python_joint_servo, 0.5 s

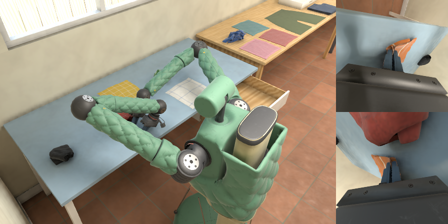R joints 109 34 -113 122 -70 35 79, 606 76 825, -6 62 -78, -10 -78 -61, 3. L joints 117 21 -117 134 94 -99 95, 516 88 824, 22 58 -78, 11 78 61, 3. Torso joints 460. Base. Camera -353 895 2031, 48 -58 -66, -78 -63 -1
right.servo_j([1.896, 0.599, -1.972, 2.124, -1.218, 0.608, 1.384])
right.gripper.move(0.003)
left.servo_j([2.046, 0.359, -2.049, 2.335, 1.647, -1.728, 1.664])
left.gripper.move(0.003)
torso.move(0.460)
base.move(0.000, 0.000, 0.000)

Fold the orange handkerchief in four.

right.servo_j([1.897, 0.597, -1.972, 2.123, -1.220, 0.607, 1.386])
right.gripper.move(0.006)
left.servo_j([2.044, 0.362, -2.050, 2.336, 1.644, -1.727, 1.663])
left.gripper.move(0.005)
